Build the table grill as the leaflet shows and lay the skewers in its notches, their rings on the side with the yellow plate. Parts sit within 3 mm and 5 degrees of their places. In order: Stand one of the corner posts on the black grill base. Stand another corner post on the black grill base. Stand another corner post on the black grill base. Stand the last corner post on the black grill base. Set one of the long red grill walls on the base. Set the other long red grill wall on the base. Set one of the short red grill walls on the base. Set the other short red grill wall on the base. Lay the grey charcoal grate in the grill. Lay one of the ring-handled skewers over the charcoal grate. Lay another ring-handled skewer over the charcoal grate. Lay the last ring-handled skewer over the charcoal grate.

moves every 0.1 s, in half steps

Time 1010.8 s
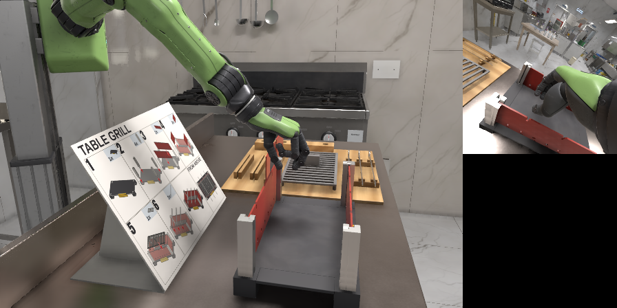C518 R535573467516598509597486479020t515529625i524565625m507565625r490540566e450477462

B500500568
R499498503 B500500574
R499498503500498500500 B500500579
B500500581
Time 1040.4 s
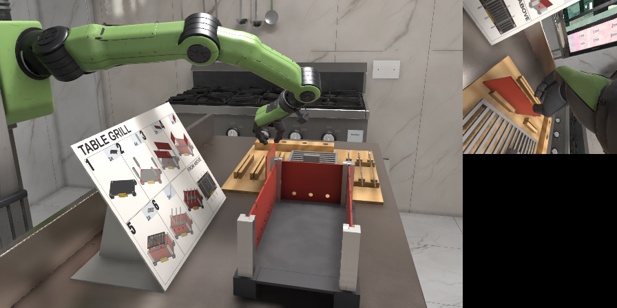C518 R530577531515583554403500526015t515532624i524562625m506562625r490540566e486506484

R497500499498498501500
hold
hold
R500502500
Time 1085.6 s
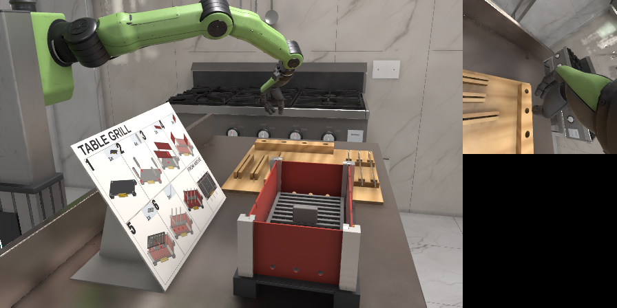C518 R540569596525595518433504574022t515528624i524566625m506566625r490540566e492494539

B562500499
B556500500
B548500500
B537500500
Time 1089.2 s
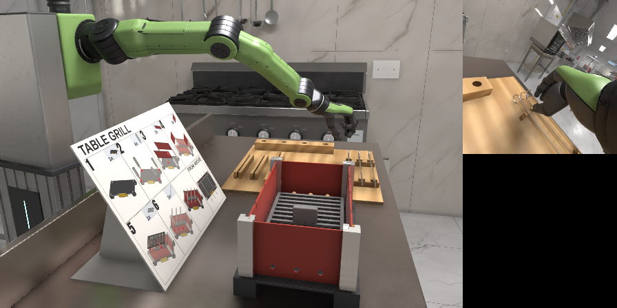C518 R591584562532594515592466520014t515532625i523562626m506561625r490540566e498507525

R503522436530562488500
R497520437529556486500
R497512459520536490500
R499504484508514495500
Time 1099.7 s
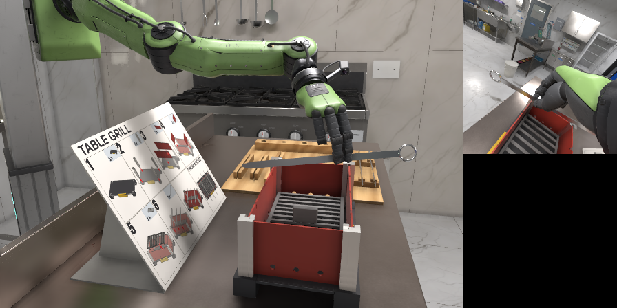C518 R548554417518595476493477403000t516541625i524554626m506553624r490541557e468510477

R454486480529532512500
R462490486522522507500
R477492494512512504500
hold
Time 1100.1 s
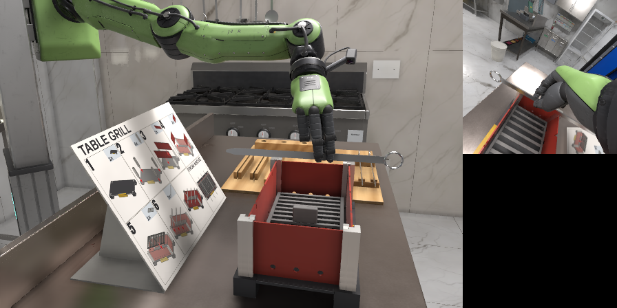C518 R541552415510599487480490402000t516541625i524554626m506553624r490541557e473502479

R497498499500502500500
hold
hold
hold
hold
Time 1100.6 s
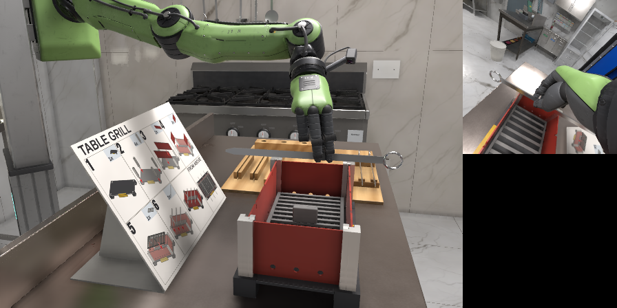C518 R541552415510599487480489403000t516541625i524554626m506553624r490541557e473502479

hold
R499498498
hold
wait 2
R499498503
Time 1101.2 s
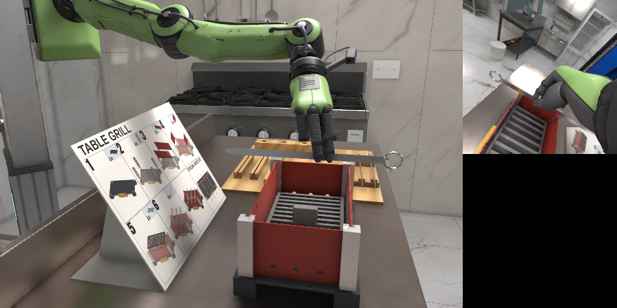C518 R541552415510599487480489403000t516541625i524554626m506553624r490541557e473502479

hold
R499500503
R499500503
hold
R499498503
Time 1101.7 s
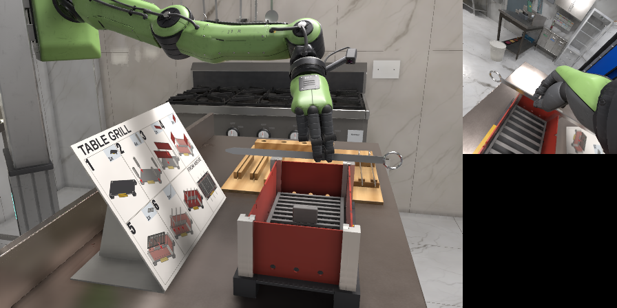C518 R541552415510599487480489403000t516541625i524554626m506553624r490541557e473502479

hold
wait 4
R498506501e500506500
R498520501e501520502
R500538500e501534502
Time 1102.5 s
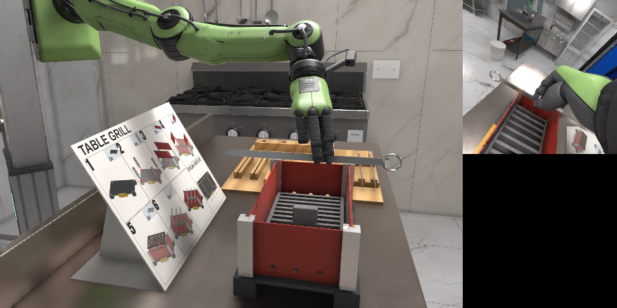C518 R541553415510599487480489403000t516541625i524554626m506553624r490541557e473504479

R500548500e501542502
R500544500e501540502
R500538500e500538500
R499536503e500538500
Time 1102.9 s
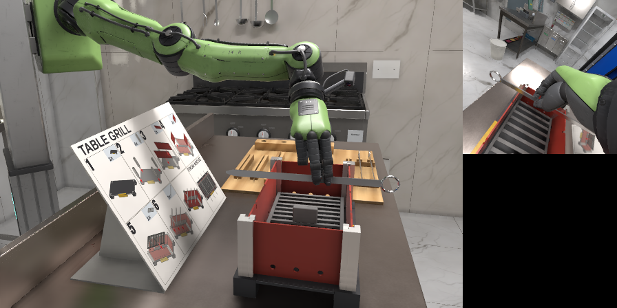C518 R541564415510599487480489403000t516541625i524554626m506553624r490541557e473512479

R499534503e500536500
R500530500e500534500
R500534500e502536499
R500536500e500538500
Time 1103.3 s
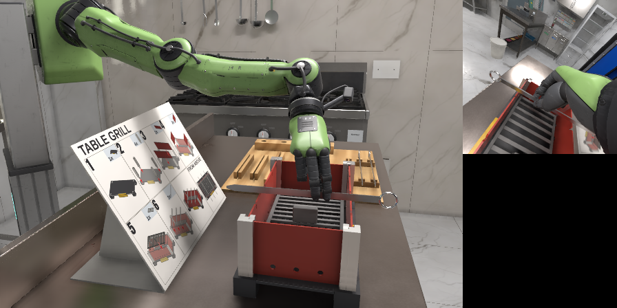C518 R541571415510599487480489403000t516541625i524554626m506553624r490541557e473520479

R500538500e500538500
R500534500e502538499
R498522501e501534497
Re501518497
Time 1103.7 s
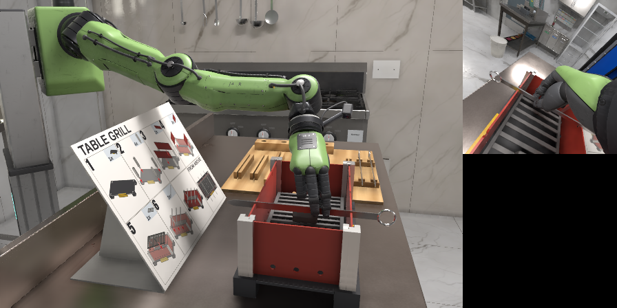C518 R541578415510599487480489403000t516541625i524554626m506553624r490541557e473528479

hold
R498498501
hold
hold
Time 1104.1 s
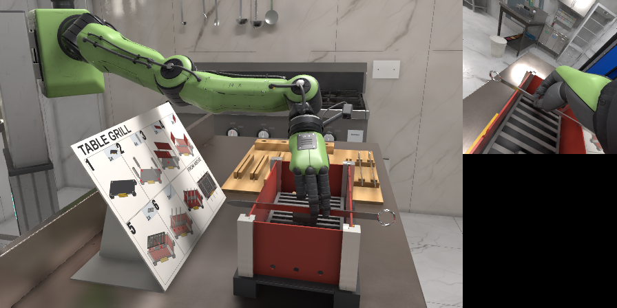C518 R541578415510599487480489403000t516541625i524554626m506553624r490541557e473528479

Rt501508498i499496499m500498499
Rt500502500i500499500m500499500
Rt500499500i500501500m500501500
Rt500498500i500502500m500502500
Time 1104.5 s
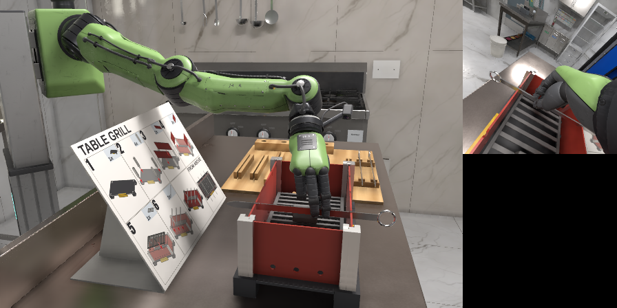C518 R541578415510599487480489403000t516540625i524555626m506554625r490541557e473528479

Rt500497499i500504499m500504499
Rt500494500i500505500m500506500r500500501
Rt500490500i500509500m500509501r500499504
Rt499492500r500499506
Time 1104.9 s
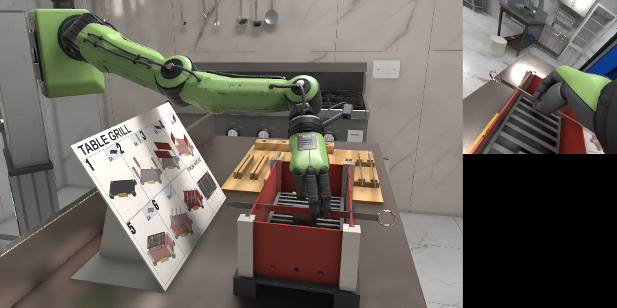C518 R541578415510599487480489403012t516533625i524561626m506561625r490540559e473528479

Ri499504500r500499506
Rr500500504
Rr500501503
hold
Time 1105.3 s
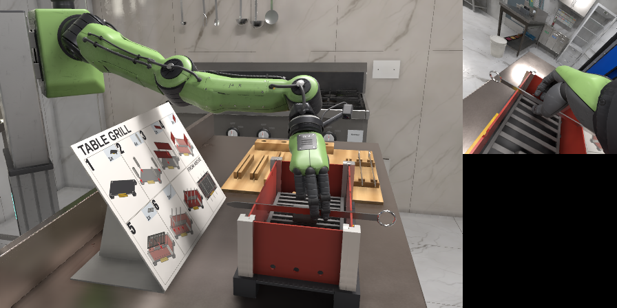C518 R541578415510599487480489403021t515529625i523565626m506565625r490540565e473528479

hold
hold
R500498500
R500486500e500488500
R498470501e500470500
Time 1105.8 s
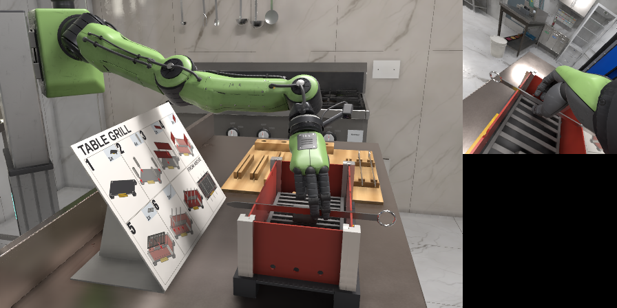C518 R541577415510599487480489403021t515529625i523565626m506565625r490540566e473528479

R498458501e500458500
R498458501e501458502
R498468501e501472502
hold
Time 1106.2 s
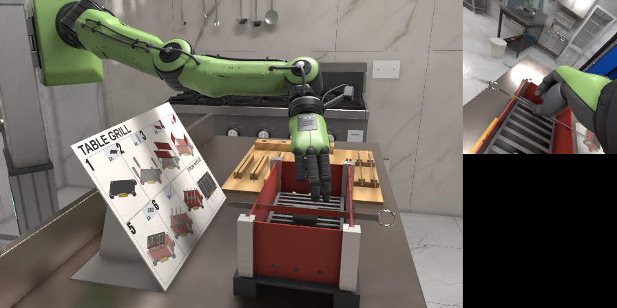C518 R541570415510599487480489403021t515529625i523565626m506565625r490540566e473519479

hold
hold
hold
hold
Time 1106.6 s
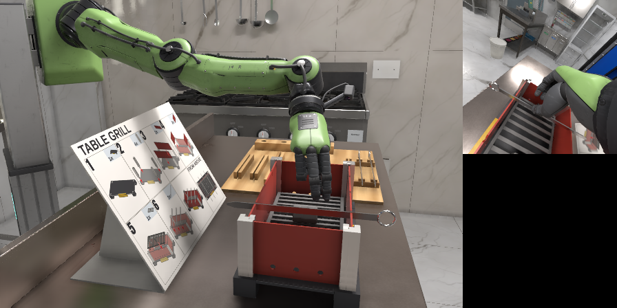C518 R541569415510599487480489403021t515529625i523565626m506565625r490540566e473519479

B500500504
B500500517
B500500535
R503500508 B500500551
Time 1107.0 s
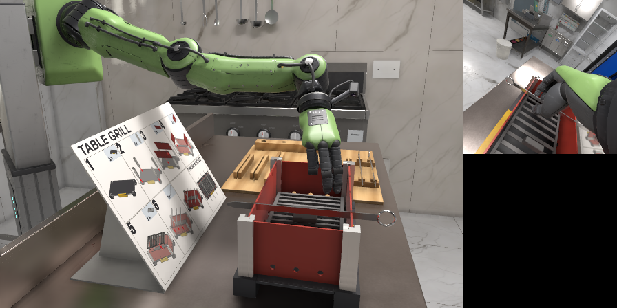C518 R547569423511599488484490402021t515529625i523565626m506565625r490540566e477519484

R504498509 B500500562
B500500566
R499498503 B500500564
B500500555
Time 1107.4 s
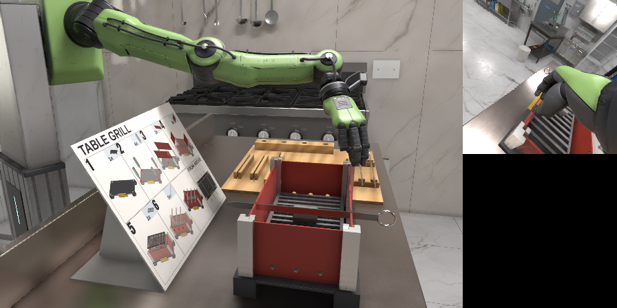C518 R570569463513599490505489401021t515529625i523565626m506565625r490540566e488520504

R499500498 B500500541
R498500497 B500500523
R498500494
R497498492
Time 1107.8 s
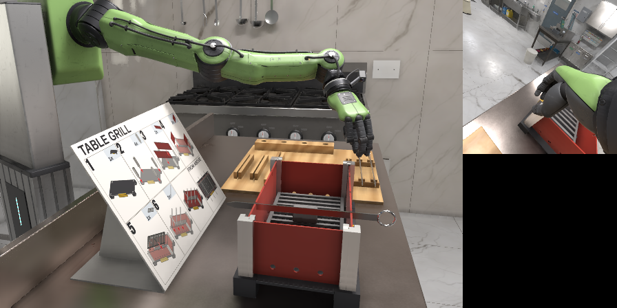C518 R576569475514599491511489401021t515529625i523565626m506565625r490540566e492520514

hold
hold
hold
R520504535500482500500t500503500i500497500m500497500
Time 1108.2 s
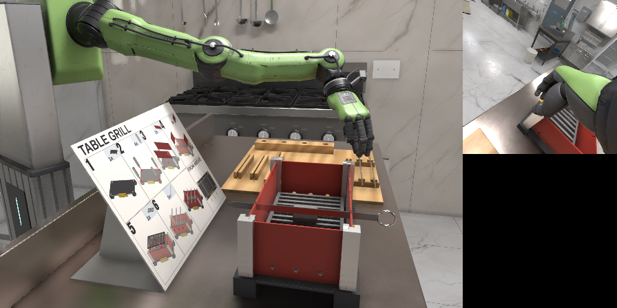C518 R575569474513599491510489401021t515529625i523565626m506565625r490540566e492519514

R540510569497464499500t500506499i500497499m500498499
R556516600496450498500t500503500i500497500m500497500
R559518617496442498500t500501500
R557518625495438496500
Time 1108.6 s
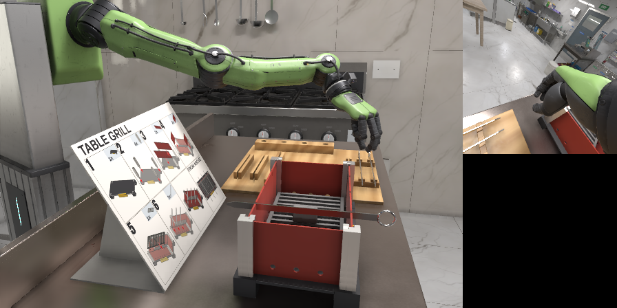C518 R585572492517598494542487410014t515532625i523562626m506562625r490540566e492524519

R551518626493438493500
R545520628492438491500
R541520629491440489500
R533518631490440488500
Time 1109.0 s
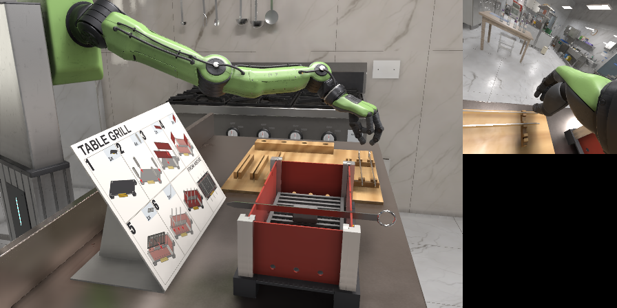C518 R596576523525597497578477442014t515532625i523561626m506561625r490540566e491531526

R529518632490442485500
R521518620491448487500
R513514601492458488500
R507508562496474491500
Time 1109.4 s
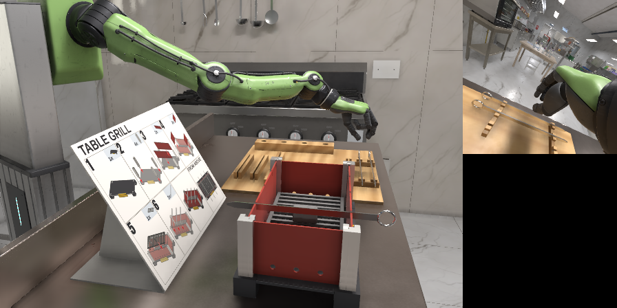C518 R600579546534594501591467474014t515532625i523561626m506561625r490540566e489536533

R503504527498488494500
hold
hold
hold
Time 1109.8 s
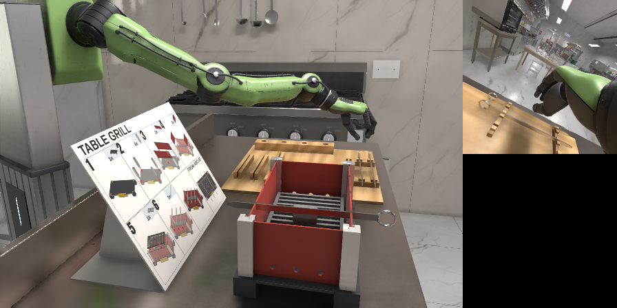C518 R600579547536593501591465476014t515532625i523561626m506561625r490540566e489537534

hold
hold
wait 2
R501500502
hold
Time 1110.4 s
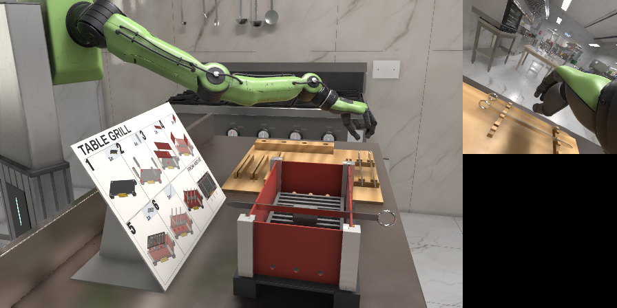C518 R600579548536593502591465476014t515532625i523561626m506561625r490540566e489537534

hold
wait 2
R498508501e500508500
R498522501e500524500
R500540500e500538500
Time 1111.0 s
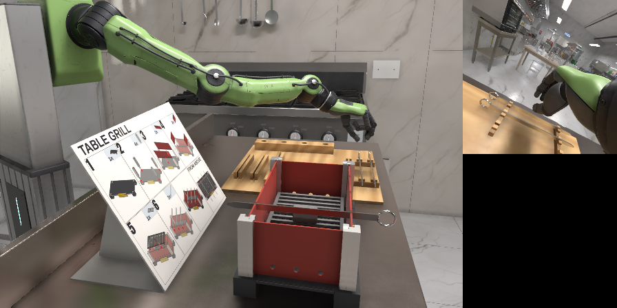C518 R600581548536593502591466476014t515532625i523561626m506561625r490540566e489539534

R500550500e501544502
R501556502e501544504
R500552500e501544504
R500546500e501544502
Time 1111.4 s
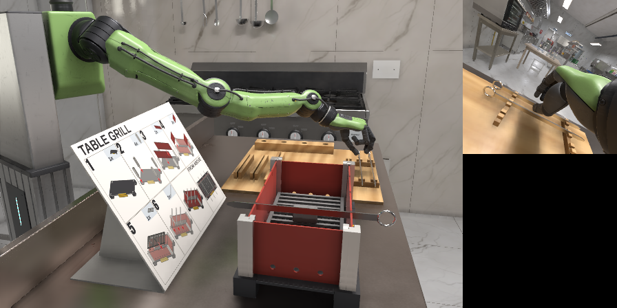C518 R600593548535593502591466476014t515532625i523561626m506561625r490540566e489549535

R500544500e500544500
R498544501e500546500
R498536501e499544498
R501520502e501532497
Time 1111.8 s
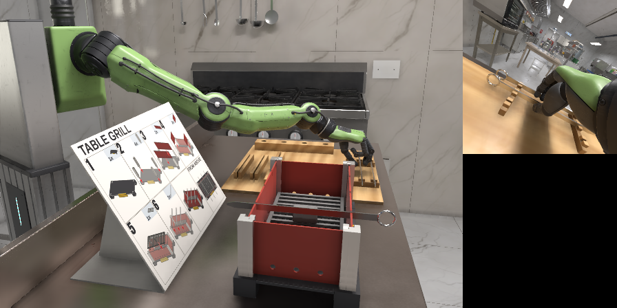C518 R600602548536593502591466476014t515532625i523561626m506561625r490540566e489559534

R500506500e502514499
hold
hold
hold
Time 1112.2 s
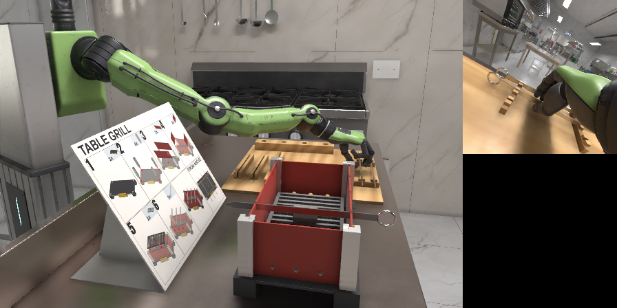C518 R600602548536593501591465476014t515532625i523561626m506561625r490540566e489560534

hold
Rt500505500i500494500m500495500
hold
Rt500505500i500493500m500495500
Rt500505500i500493500m500494500
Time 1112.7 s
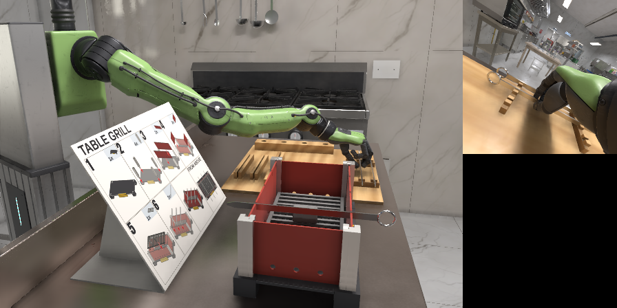C518 R600602548536593501591465476005t515536625i523556626m506557626r490540566e489560534

Rt500505500
Rt500501500i500497499m500499500
Rt500505498i499496498m500499498r500500499
Rt501510496i499494497m500497497r500500497
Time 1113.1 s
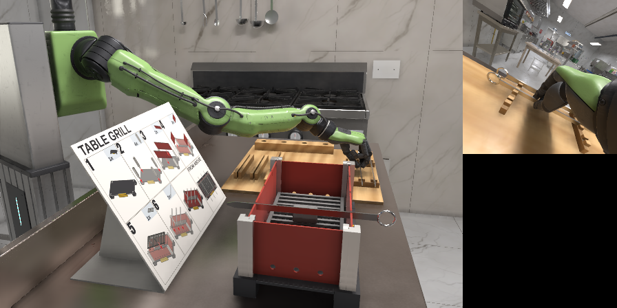C518 R600602548536593502591465476000t515538625i524552626m506554625r490540566e489560534

Rt501513495i498494497m500496497
Rr500500497
Rm500497499r500500497
hold
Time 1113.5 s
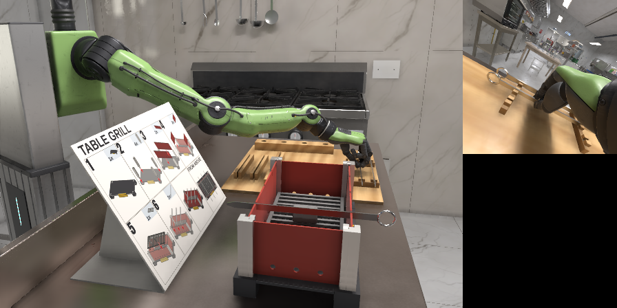C518 R600602548536593502591466476000t515539624i523552626m506553624r490541562e489560534

R498500501500500500500r500500497
hold
Rr500501497
Rt502511496i500497499
hold
hold
hold
hold
Ri499497499
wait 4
R498496501
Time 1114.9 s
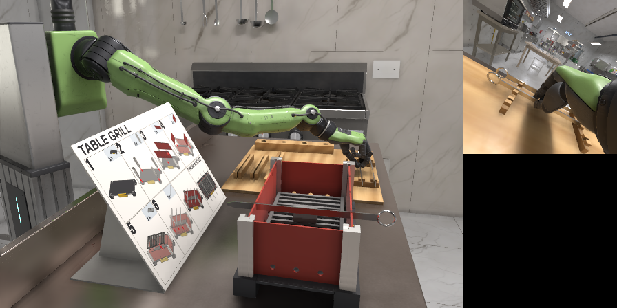C518 R600602548536593502591466476000t515539624i524552626m506553625r490541557e489560534

R498484501e500484500
R500468500e501466502
R500450500e500456500
R497442499e499456496
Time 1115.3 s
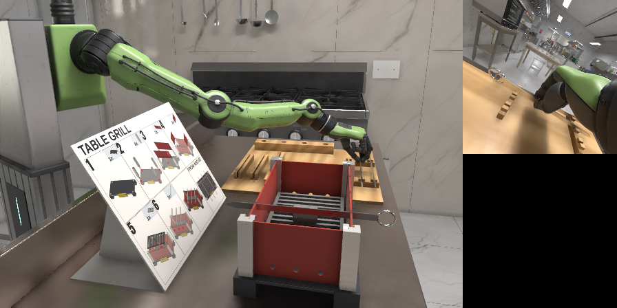C518 R600597548536593502591466476000t516539624i524552626m506552625r490541557e489555534

R499444498e499454496
R499450498i499496498e500454500
R500454500e501454502
R498454501e501454502
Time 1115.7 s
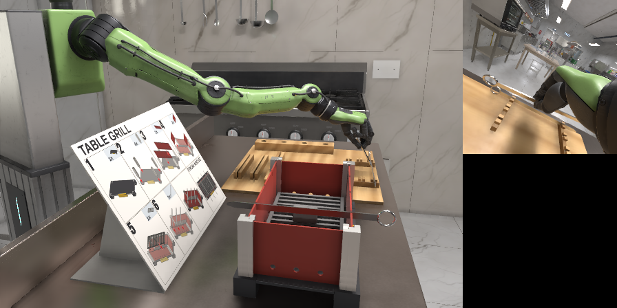C518 R600586548536593501591465476000t515539624i523550626m506553625r490541557e489545534

R498456501i499498499e501454502
R498464501e499454503
R500480500i500499500e501470504
hold
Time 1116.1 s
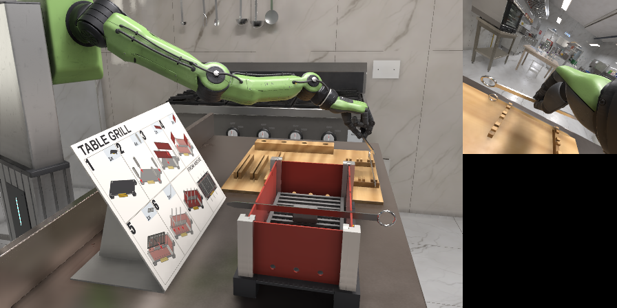C518 R600579548536593502591466476000t515539624i523550626m506553625r490541557e489536534

hold
hold
hold
R497496495500502500500
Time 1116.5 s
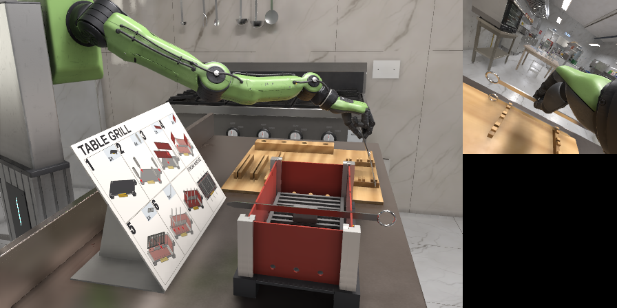C518 R600579548536593502591466476000t515539624i524552626m506553625r490541557e489536534

R491492472502512503500
R486490445504526507500
R474486417507540510500t501510496
R465486399508550512500
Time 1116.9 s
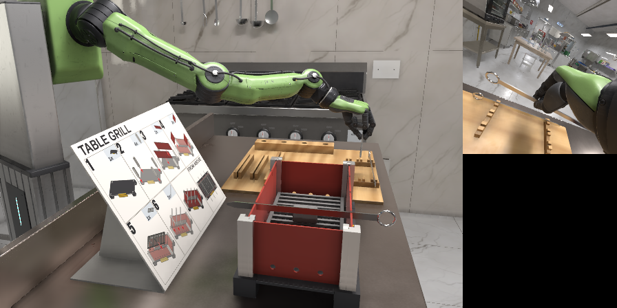C518 R597577537531595499587471460000t515540624i524552626m506553625r490541557e488536529

R458484396507556510500
R454484401505558508500
R452484407504558507500
R450486413504558507500
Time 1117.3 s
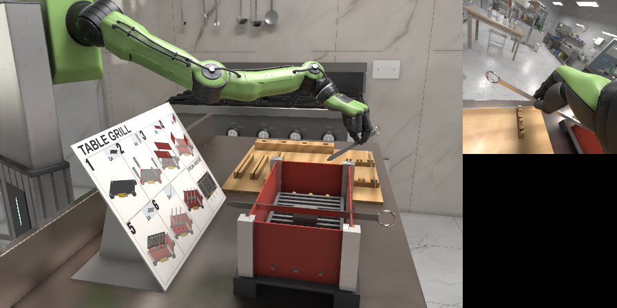C518 R588574516524597492565478427000t515540624i524552626m506553625r490541557e487534520

R449486418504558507500
R447486422503558505500
R444488429502558503500
R444488432501558502500
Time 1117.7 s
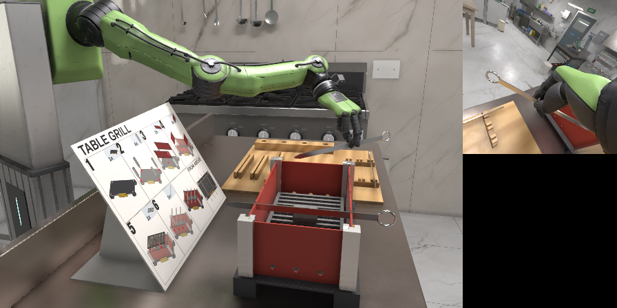C518 R579572501517598487535482408000t515540624i524552626m506553625r490541557e488531516

R441488436501558502500
R442488440501556502500
R449490452501548502500
R459492462500538500500
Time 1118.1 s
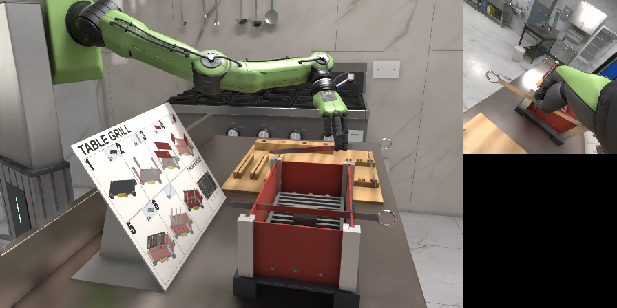C518 R567570487510598483493483402000t515540624i524553626m506553625r490541557e489527514

R474494479498522501500
R487496492
R496498498500502500500
hold
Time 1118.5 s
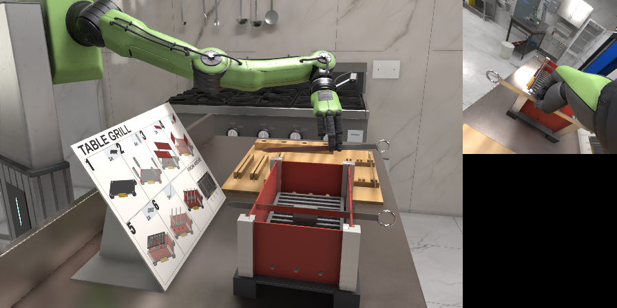C518 R563569484508598481483483403000t515540624i524553626m506553625r490541557e489526514

R498500501500500500500
hold
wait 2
B500500495
B500500482
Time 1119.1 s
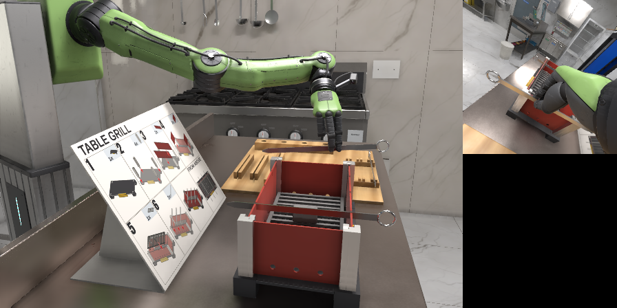C518 R563569484508598481482482403000t515540624i524553626m506553625r490541557e489526513

B500500467
R499498496 B500500460
B500500469
B500500486
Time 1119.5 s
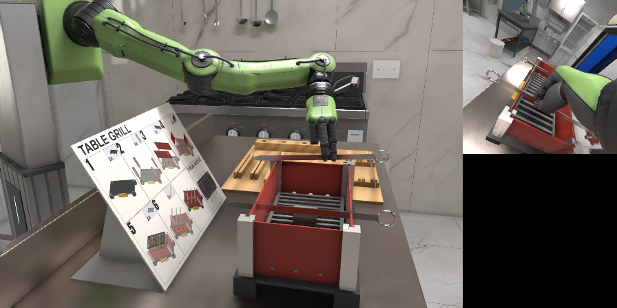C518 R556569466506598480474483405000t515540624i524553626m506553625r490541557e484526502

R500498507
hold
hold
hold
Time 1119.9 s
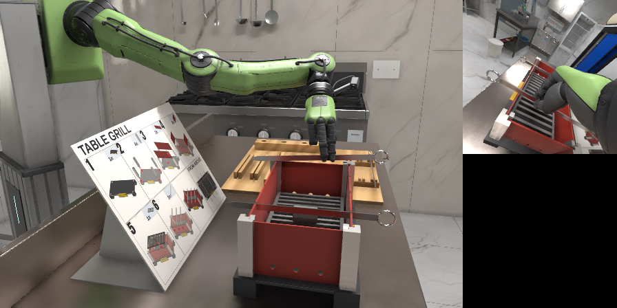C518 R555569465506598480473482405000t515540624i524553626m506553625r490541557e484526502

hold
hold
hold
R491500479502500506500
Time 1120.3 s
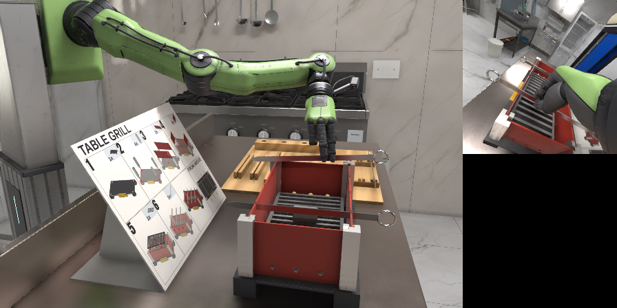C518 R555569465506598480473483405000t515540624i524553626m506553625r490541557e484526502

R484502458502500511500
R487502461503500508500
R494500483502500503500
hold
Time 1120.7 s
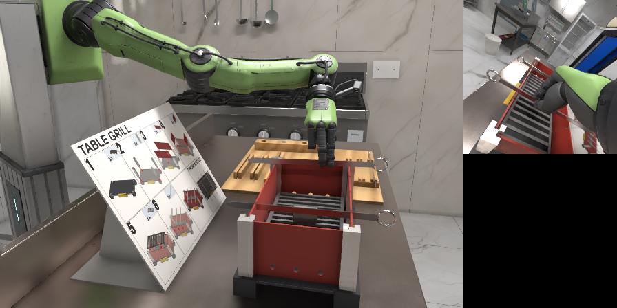C518 R553570458500598482474483405000t516540624i524553626m506553625r490541557e485524501

hold
R498498501
hold
hold
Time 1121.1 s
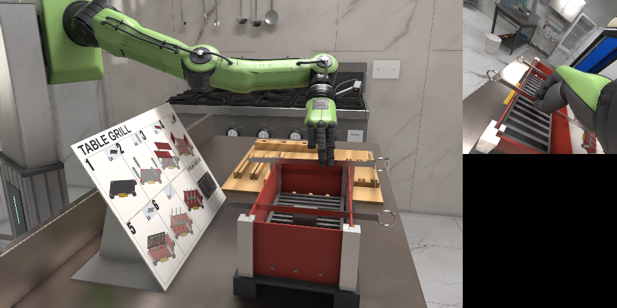C518 R553570458500598482474483405000t516540624i524553626m506553625r490541557e485524501

hold
R498504501
R498516501e500518500
R498532501e500534500
